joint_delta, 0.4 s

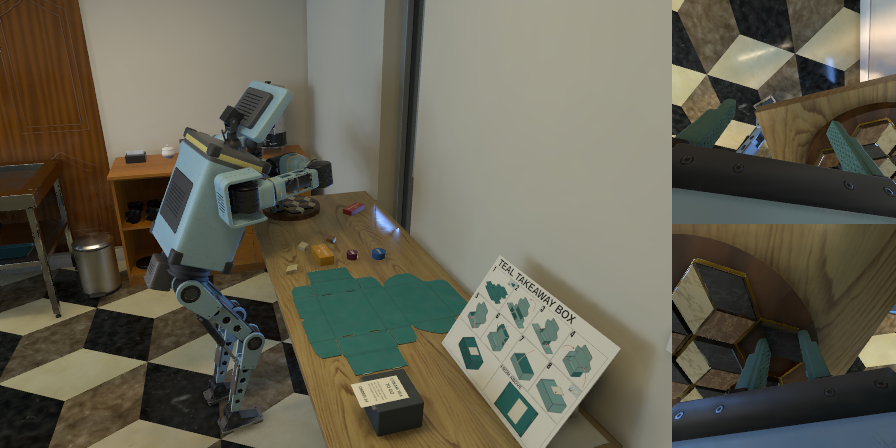R joints 119 -5 -95 101 -88 84 -2, 336 110 40, -1 0 -100, -96 -29 1, 35. L joints 107 84 -74 135 94 -96 -81, 341 361 86, 0 0 -100, 74 -67 0, 110. Torso joints 412. Base. Camera -517 -1827 880, 47 79 -40, 86 -51 0

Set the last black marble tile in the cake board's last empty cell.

R500500500500500500499515
